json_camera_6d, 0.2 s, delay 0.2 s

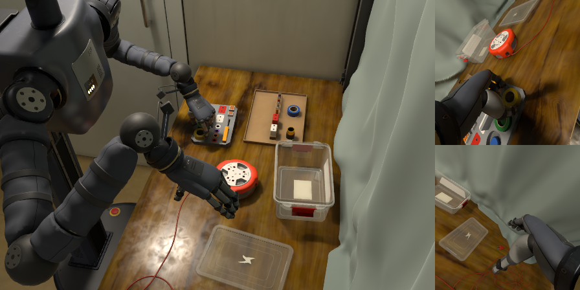R -25 115 923, 4 70 72, 98 11 -16, 96, tips 15 -12 123, 21 106 124, 4 106 125, -13 107 122, -28 104 102. L -59 -45 1569, 4 71 70, -65 -52 56, 27, tips 15 -17 124, 15 -74 126, 7 -45 63, -10 -43 57, -22 -42 51. Base. Camera 1123, -4 -70 -72
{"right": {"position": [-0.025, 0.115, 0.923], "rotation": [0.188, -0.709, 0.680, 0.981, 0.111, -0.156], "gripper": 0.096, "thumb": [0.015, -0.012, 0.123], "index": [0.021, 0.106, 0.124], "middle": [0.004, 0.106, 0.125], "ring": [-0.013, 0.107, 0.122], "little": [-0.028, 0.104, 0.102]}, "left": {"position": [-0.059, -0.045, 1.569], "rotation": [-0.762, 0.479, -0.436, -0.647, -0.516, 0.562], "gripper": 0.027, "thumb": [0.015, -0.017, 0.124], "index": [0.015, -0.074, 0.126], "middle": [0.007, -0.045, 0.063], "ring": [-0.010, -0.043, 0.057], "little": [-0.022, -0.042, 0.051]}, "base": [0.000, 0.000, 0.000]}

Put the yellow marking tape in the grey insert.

{"right": {"position": [-0.025, 0.115, 0.923], "rotation": [0.188, -0.709, 0.680, 0.981, 0.111, -0.156], "gripper": 0.096, "thumb": [0.015, -0.012, 0.123], "index": [0.021, 0.106, 0.124], "middle": [0.004, 0.106, 0.125], "ring": [-0.013, 0.107, 0.122], "little": [-0.028, 0.104, 0.102]}, "left": {"position": [-0.059, -0.046, 1.569], "rotation": [-0.762, 0.479, -0.436, -0.646, -0.516, 0.562], "gripper": 0.024, "thumb": [0.015, -0.016, 0.124], "index": [0.015, -0.073, 0.126], "middle": [0.007, -0.045, 0.063], "ring": [-0.010, -0.043, 0.057], "little": [-0.021, -0.042, 0.052]}, "base": [0.000, 0.000, 0.000]}
